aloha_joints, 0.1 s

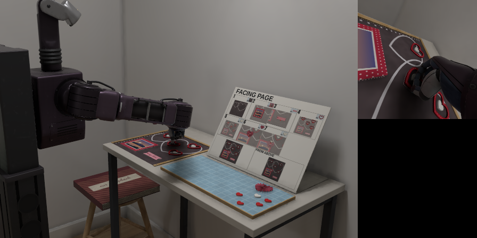R joints 76 19 -94 76 60 -44 31, 595 31 0, 2 1 -100, 80 60 2, 0, tips 15 30 88, 17 39 89, 5 37 57, -8 33 51, -18 33 46. Torso joints 598. Base. Camera -481 -1122 564, 67 69 -27, 72 -69 1
[1.322, 0.340, -1.638, 1.318, 1.048, -0.761, 0.533, 0.00, 0.015, 0.030, 0.088, 0.017, 0.039, 0.089, 0.005, 0.037, 0.057, -0.008, 0.033, 0.051, -0.018, 0.033, 0.046, 0.598, 0.000, 0.000, 0.000]

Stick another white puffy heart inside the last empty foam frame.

[1.316, 0.335, -1.641, 1.309, 1.047, -0.757, 0.530, 0.00, 0.016, 0.038, 0.086, 0.018, 0.034, 0.086, 0.005, 0.037, 0.055, -0.008, 0.033, 0.050, -0.018, 0.034, 0.044, 0.598, 0.000, 0.000, 0.000]
